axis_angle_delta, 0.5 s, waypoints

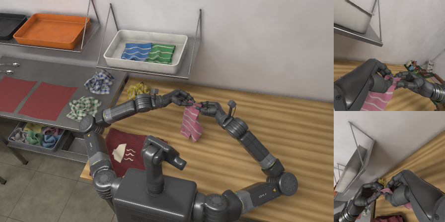R 511 -72 280, 8 99 -13, 93 -12 -34, 7, tips 15 37 123, 21 59 126, 4 59 125, -12 57 122, -28 59 109. L 516 -33 286, -10 -92 -38, -99 12 -3, 0, tips 16 -47 121, 21 -60 125, 4 -57 124, -13 -54 122, -28 -56 110. Base. Camera -298 -257 1293, 58 25 -78, 27 -96 -10

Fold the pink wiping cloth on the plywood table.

right position: 0.0 -0.1 0.0; rotation: -0.67 -0.50 0.54 0.4; gripper: 0.0; thumb: 0.0 0.5 -0.1; index: 0.0 -0.5 -0.2; middle: 0.0 -0.2 0.0; ring: 0.0 -0.4 0.0; little: 0.0 -0.2 0.0
left position: 0.0 0.0 0.0; rotation: 0.57 -0.01 -0.82 0.6; thumb: 0.1 -1.0 -0.4; index: -0.1 1.2 -0.4; middle: 0.0 0.4 -0.2; ring: 0.0 -0.1 0.0; little: 0.0 -0.1 0.0
base: 0.0 0.0 0.0
